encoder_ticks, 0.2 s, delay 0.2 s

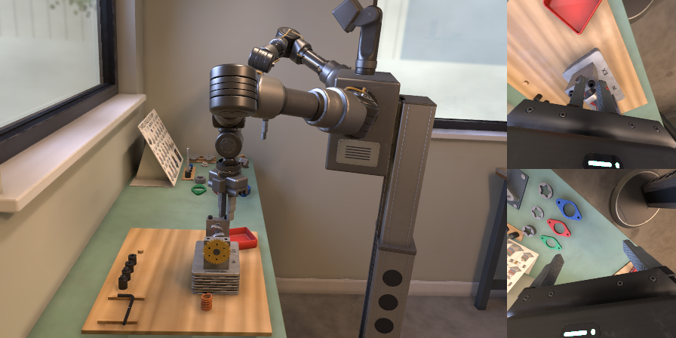R joints 120 32 -113 124 -71 17 -67, 446 -218 1145, 0 0 -100, -92 39 0, 110. L joints 109 50 -123 134 -69 -3 -130, 385 325 1033, 0 1 -100, -87 49 0, 21. Torso joints 851. Base. Camera 88 1431 1533, 19 -93 -30, -97 -22 6
3409,2413,762,3454,1243,2241,1281,110,3290,2612,646,3568,1267,2009,571,21,851,0,0,2048

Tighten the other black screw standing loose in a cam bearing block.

3409,2413,762,3454,1243,2241,1280,110,3291,2613,646,3567,1267,2010,1244,21,851,0,0,2048
